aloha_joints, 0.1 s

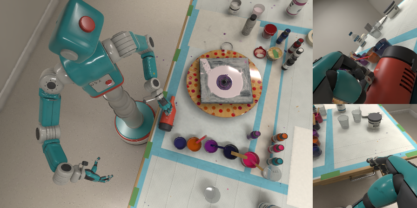R joints 41 41 -21 85 80 -79 32, 384 -152 209, -30 69 -66, 94 10 -32, 63, tips 10 -13 78, 13 75 80, 2 76 79, -8 76 77, -18 74 63. L joints -28 30 -8 121 -27 -33 61, 278 190 80, 45 -3 -89, -88 -17 -44, 0, tips 14 -29 53, 11 -33 82, 4 -29 49, -7 -26 44, -15 -25 39. Torso joints 438. Camera 533 88 1073, -31 8 -95, 47 88 -8
[-0.485, 0.517, -0.144, 2.113, -0.471, -0.570, 1.070, 0.00, 0.014, -0.029, 0.053, 0.011, -0.033, 0.082, 0.004, -0.029, 0.049, -0.007, -0.026, 0.044, -0.015, -0.025, 0.039, 0.714, 0.716, -0.369, 1.478, 1.399, -1.379, 0.551, 1.00, 0.010, -0.013, 0.078, 0.013, 0.075, 0.080, 0.002, 0.076, 0.079, -0.008, 0.076, 0.077, -0.018, 0.074, 0.063, 0.438]

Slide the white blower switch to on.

[-0.482, 0.503, -0.141, 2.065, -0.483, -0.534, 1.079, 0.00, 0.014, -0.030, 0.054, 0.010, -0.033, 0.082, 0.004, -0.029, 0.050, -0.007, -0.026, 0.044, -0.014, -0.025, 0.040, 0.717, 0.715, -0.371, 1.480, 1.397, -1.380, 0.556, 1.00, 0.010, -0.014, 0.078, 0.013, 0.077, 0.079, 0.002, 0.076, 0.078, -0.008, 0.076, 0.077, -0.018, 0.074, 0.063, 0.438]
